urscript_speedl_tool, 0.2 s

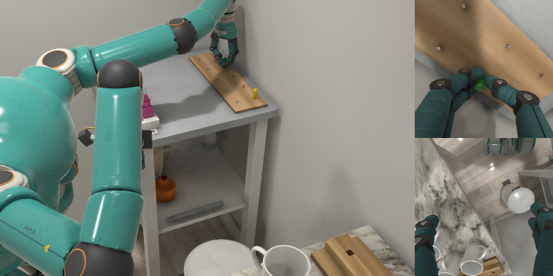R -132 656 705, 0 100 0, 0 0 100, 126, tips 0 -75 146, 12 74 147, -12 74 147. L 70 815 1508, 1 100 -1, -86 1 51, 0, tips 0 8 145, 12 -7 146, -12 -9 147. Base. Camera 847, 1 60 80, 100 -2 0

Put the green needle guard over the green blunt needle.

speedl(in_tool([0.000, 0.000, 0.000, 0.00, 0.00, 0.00]), a=5) # right
rq_move(0) # right
set_thumb([0.000, 0.000, 0.000]) # right
set_index([0.000, 0.000, 0.000]) # right
set_middle([0.000, 0.000, 0.000]) # right
speedl(in_tool([0.000, 0.000, 0.000, 0.00, 0.00, 0.00]), a=5) # left
rq_move(255) # left
set_thumb([0.000, 0.000, 0.000]) # left
set_index([0.000, 0.000, 0.000]) # left
set_middle([0.000, 0.000, 0.000]) # left
set_base([0.000, 0.000, 0.00])
